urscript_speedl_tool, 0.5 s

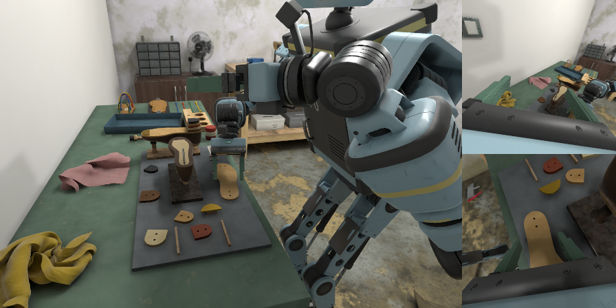R -2 453 768, 2 80 -60, -100 0 -4, 72. L -15 98 462, -77 17 61, 63 14 76, 110. Base. Camera 501, 1 44 90, 100 -1 0

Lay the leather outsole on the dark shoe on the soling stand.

speedl(in_tool([-0.020, -0.001, 0.026, 0.01, 0.00, -0.01]), a=5) # right
rq_move(88) # right
speedl(in_tool([0.000, 0.000, 0.000, 0.00, 0.00, 0.00]), a=5) # left
rq_move(0) # left
set_base([0.000, 0.000, 0.000])
